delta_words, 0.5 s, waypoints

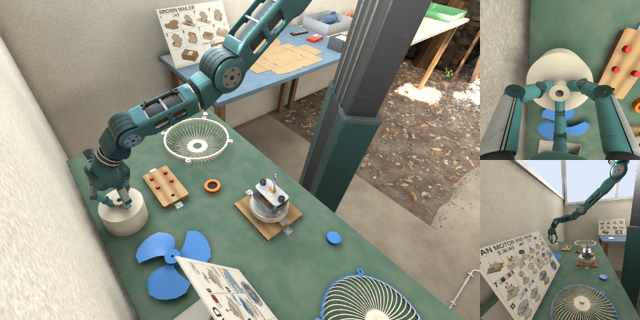R -305 610 454, 0 100 0, 94 1 34, 26, tips 0 -22 152, 19 11 152, -17 10 153. Base. Camera 1479, 3 69 72, 100 -5 0

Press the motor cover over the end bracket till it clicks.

R right 26 up 21 near 8 ccw 1 close 15t500513494i486492493m517490491 B500500500
